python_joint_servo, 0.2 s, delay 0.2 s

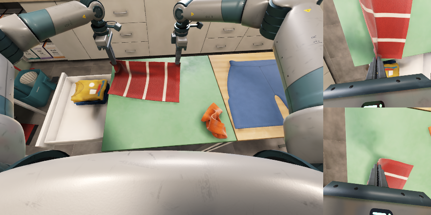R joints 92 17 -108 73 -81 75 -38, 695 -93 927, -5 0 -100, -100 -4 5, 3. L joints 83 38 -90 81 -93 87 -45, 683 275 937, -6 0 -100, -100 -4 6, 3. Torso joints 761. Base. Head 0 63. Camera 120 1 1465, 45 0 -89, 0 -100 0
right.servo_j([1.604, 0.304, -1.890, 1.280, -1.411, 1.314, -0.669])
right.gripper.move(0.003)
left.servo_j([1.444, 0.668, -1.565, 1.410, -1.619, 1.519, -0.784])
left.gripper.move(0.003)
torso.move(0.761)
base.move(0.000, 0.000, 0.000)
head.move(-0.001, 1.101)

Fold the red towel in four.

right.servo_j([1.660, 0.374, -1.900, 1.480, -1.461, 1.285, -0.491])
left.servo_j([1.472, 0.720, -1.554, 1.522, -1.652, 1.506, -0.767])
left.gripper.move(0.004)
